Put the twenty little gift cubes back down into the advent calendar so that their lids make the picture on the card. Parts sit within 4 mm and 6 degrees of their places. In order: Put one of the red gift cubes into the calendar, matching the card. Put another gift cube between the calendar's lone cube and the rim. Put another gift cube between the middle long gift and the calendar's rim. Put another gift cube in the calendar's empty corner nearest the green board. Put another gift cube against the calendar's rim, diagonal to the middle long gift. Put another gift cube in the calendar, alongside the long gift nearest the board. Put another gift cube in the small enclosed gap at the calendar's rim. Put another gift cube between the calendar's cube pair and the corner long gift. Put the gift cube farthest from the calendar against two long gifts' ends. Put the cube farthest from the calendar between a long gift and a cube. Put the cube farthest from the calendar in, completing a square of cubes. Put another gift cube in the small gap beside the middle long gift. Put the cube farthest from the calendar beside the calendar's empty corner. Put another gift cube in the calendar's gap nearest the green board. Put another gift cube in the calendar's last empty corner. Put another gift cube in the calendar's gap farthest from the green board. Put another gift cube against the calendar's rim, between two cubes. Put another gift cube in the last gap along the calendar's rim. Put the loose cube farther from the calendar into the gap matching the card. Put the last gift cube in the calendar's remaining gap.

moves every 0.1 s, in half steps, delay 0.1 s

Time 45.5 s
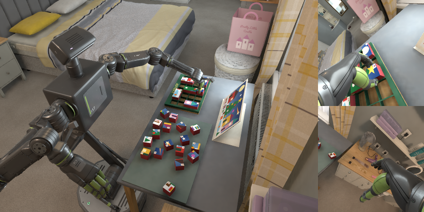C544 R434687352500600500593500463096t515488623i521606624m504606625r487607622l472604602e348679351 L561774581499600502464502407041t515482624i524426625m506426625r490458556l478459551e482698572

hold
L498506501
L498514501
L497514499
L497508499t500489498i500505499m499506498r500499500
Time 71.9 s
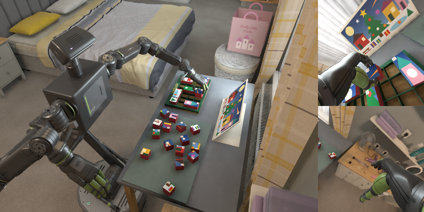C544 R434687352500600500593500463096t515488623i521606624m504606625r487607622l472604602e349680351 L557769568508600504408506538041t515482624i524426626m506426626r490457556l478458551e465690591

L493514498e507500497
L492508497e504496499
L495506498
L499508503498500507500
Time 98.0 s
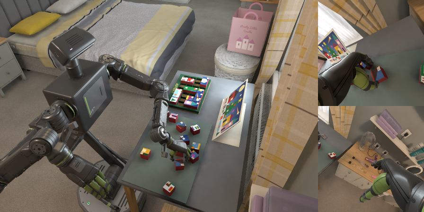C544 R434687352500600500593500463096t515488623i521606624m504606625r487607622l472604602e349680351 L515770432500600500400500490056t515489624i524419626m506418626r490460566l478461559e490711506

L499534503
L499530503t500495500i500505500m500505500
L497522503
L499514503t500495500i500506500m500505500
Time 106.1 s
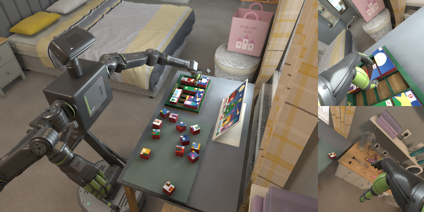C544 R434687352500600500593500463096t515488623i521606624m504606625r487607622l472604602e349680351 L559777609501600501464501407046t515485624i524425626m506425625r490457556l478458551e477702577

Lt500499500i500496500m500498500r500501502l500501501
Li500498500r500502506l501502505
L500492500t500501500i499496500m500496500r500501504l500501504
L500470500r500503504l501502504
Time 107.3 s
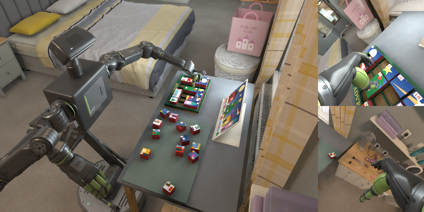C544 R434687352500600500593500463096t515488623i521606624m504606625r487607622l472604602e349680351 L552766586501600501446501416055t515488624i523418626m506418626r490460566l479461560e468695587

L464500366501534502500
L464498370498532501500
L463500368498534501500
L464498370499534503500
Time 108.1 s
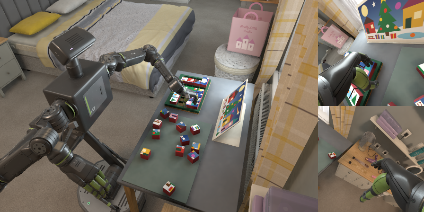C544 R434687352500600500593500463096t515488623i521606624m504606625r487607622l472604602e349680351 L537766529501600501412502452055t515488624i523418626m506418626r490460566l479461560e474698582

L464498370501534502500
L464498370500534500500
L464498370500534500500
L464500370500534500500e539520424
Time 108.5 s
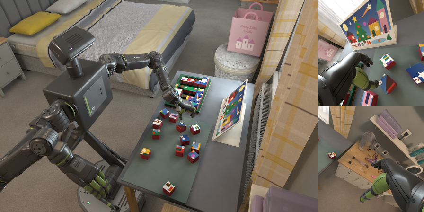C544 R434687352500600500593500463096t515488623i521606624m504606625r487607622l472604602e348679351 L529766501501600501403501475055t515488624i523418626m506418626r490460566l479461560e482703570

L464498372498532501500e537516419
L465498374498532501500e533514414
L463498375500532500500
L462498373500534500500
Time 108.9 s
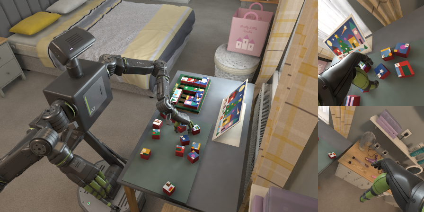C544 R434687352500600500593500463096t515488623i521606624m504606625r487607622l472604602e349680351 L521766473501600501400501500055t515488624i523418626m506418626r490460566l479461560e490707552

L464498372500534500500
L464498372498534501500e510506401
L464498372498534501500e505500399
L464496372498532501500e498500397
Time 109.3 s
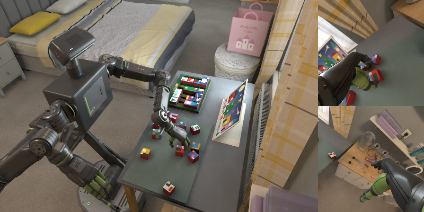C544 R434687352500600500593500463096t515488623i521606624m504606625r487607622l472604602e349680351 L513766445500600501403500525055t515488624i523418626m506418626r490460566l479461560e493710531

L463498375497532499500e491500396
L462500373497534499500e483498397
L466502376500532500500e474498396
L468506388500530500500e469498405
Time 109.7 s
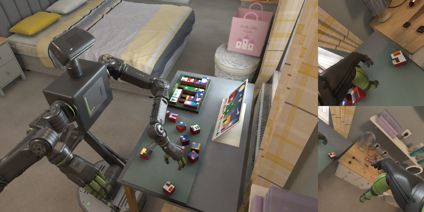C544 R434687352500600500593500463096t515488623i521606624m504606625r487607622l472604602e349680351 L506766417500600501412500548055t515488624i523418626m506418626r490460566l479461560e491710509

L472512403497526499500e466502419
L481512430497518499500e470502441
L487512456497512499500
L494506481
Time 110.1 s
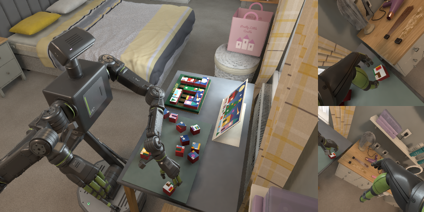C544 R434687351500600500593500463096t515488623i521606624m504606625r487607622l472604602e349680351 L500769398500600502421499562055t515488624i523418626m506418626r490460566l479461560e484710491

hold
L499498503498500501500
hold
L499500503
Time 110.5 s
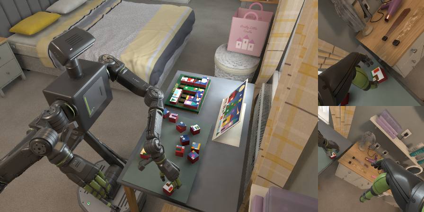C544 R434687352500600500593500463096t515488623i521606624m504606625r487607622l472604602e349680351 L500770396500600500422500563055t515488624i523418626m506418626r490460566l479461560e483710489

L500510504500502500500
L498524505
L500530504500502500500
L498528501t500495500i500505500m500505500
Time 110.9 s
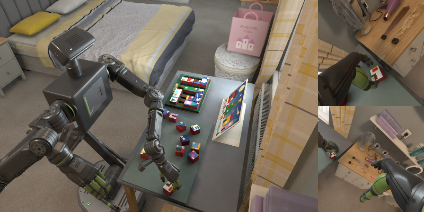C544 R434687352500600500593500463096t515488623i521606624m504606625r487607622l472604602e349680351 L500774397500600501423500564055t515488624i523418626m506418626r490460566l479461560e482712489

L498520501
L499512503t500495500i500506500m500505500
Lt500496500i500506500m500505500
L500500504t500496500i500507500m500505500
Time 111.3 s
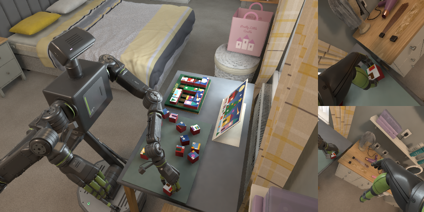C544 R434687352500600500593500463096t515488623i521606624m504606625r487607622l472604602e349680351 L500778396500600501423500564044t515483624i523424626m506424626r490460566l479461560e480714488

Lt501500500i500502500m500501500
Lt501494499i500503499m500502499l500500499
L499496503t501488498i499506498m500504498r500500497l500500497
L499484503t501484497i499508498m500506498l501500497
L499466503r500500497
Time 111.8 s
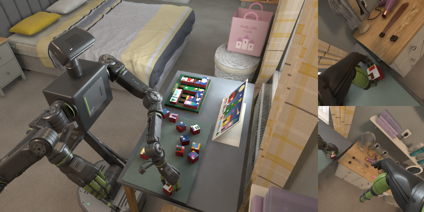C544 R434687352500600500593500463096t515488623i521606624m504606625r487607622l472604602e349680351 L500778396500600501423500564042t515483624i524426626m506426625r490460565l479461559e481714488

L499448503i499509499m500507499r500500497l501499498
L498436501l500500498e514466499
L498438501m500507498r500500497l500500498
L499446503r500500497l500500498
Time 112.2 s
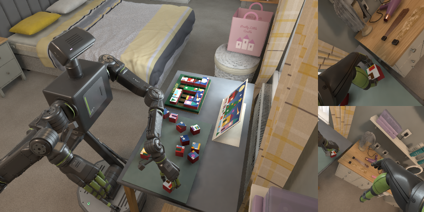C544 R434687352500600500593500463096t515488623i521606624m504606625r487607622l472604602e349680351 L500769396500600500423500564041t515482624i523426626m506426625r490460561l479460555e483710489

L499468503
Lr500499498l500499498
hold
hold
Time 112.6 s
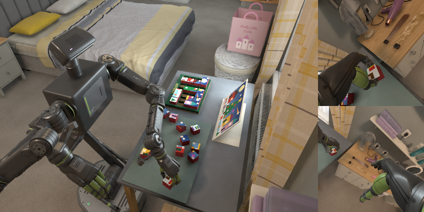C544 R434687352500600500593500463096t515488623i521606624m504606625r487607622l472604602e349680351 L500761396500600500423500564041t515482624i523427626m506426625r490459558l479460553e485706490

Lr499499499l500499499
L498498505
L498498507
L498498507r500499499l500500499
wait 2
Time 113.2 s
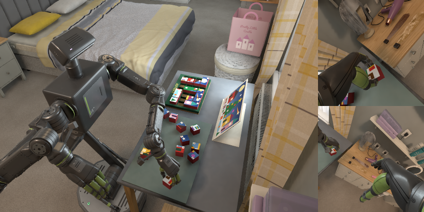C544 R434687352500600500593500463096t515488623i521606624m504606625r487607622l472604602e349680351 L500762397500600501423500564041t515482624i523427626m506426625r490458557l478458551e485707490

hold
B502504500
B507514500
B514528499
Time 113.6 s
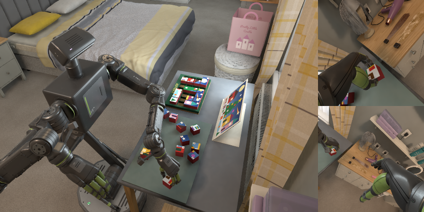C544 R434687352500600500593500463096t515488623i521606624m504606625r487607622l472604602e349680352 L500762397501600501423500564041t515482624i523427626m506426625r490458556l478458551e485707491

B520540499
B523545500
B522542500
B517532500
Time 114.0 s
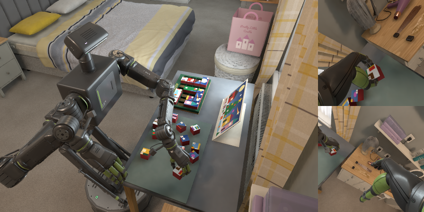C544 R449686366500600500593500463096t515488623i521606624m504606625r487607622l472604602e362679362 L515762411500600500423500564041t515482624i523427626m506426625r490458556l478458551e498707502

B508517500
hold
hold
L495496498
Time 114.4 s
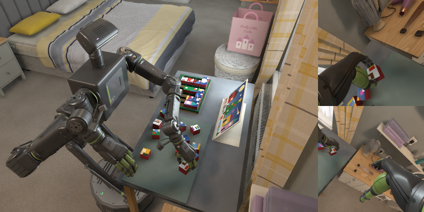C544 R454687370500600500593500463096t515488623i521606624m504606625r487607622l472604602e368680370 L520761415500600500423500564041t515482624i523427626m506426625r490458556l478458551e505706508

hold
hold
hold
hold
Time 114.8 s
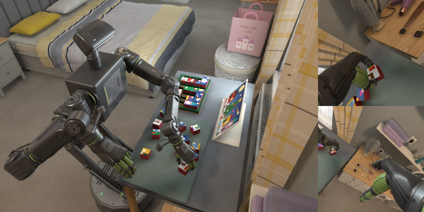C544 R454687370500600500593500463096t515488623i521606624m504606625r487607622l472604602e369680369 L520762415500600501423500564041t515482624i523427626m506426625r490458556l478458551e505706508

hold
hold
L498498505
L502498521500504500500
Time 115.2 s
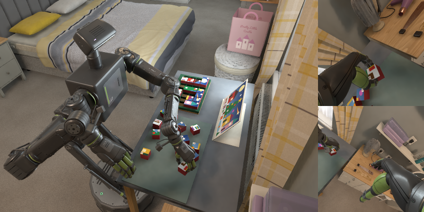C544 R454687369500600500593500463096t515488623i521606624m504606625r487607622l472604602e369680369 L519761415500600501423500564041t515482624i523427626m506426625r490458556l478458551e505706508

L504498542498508501500
L503496574499514503500t500485497i500508498r500499500
L501496601499520503500
L504496623499524503500e535496630
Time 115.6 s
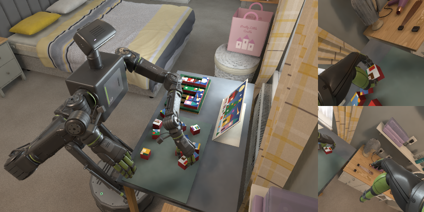C544 R454687370500600500593500463096t515488623i521606624m504606625r487607622l472604602e369680369 L520761426500600500429500570041t515482624i524427626m506426625r490457556l478458551e509707517

L504498634499526503500e526488640
L504498640499528503500e511484648
L502500641500528504500e497480650
L503498639500528504500e484472644
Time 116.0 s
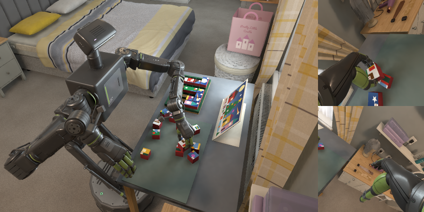C544 R454687370500600500593500463096t515488623i521606624m504606625r487607622l472604602e369680369 L521761454499600499444500583041t514482624i524427625m506426625r490457556l478458551e515706548

L503498639499528503500e471468638
L504498640497528503500e458462637
L504498640497528503500
L507498642497528503500
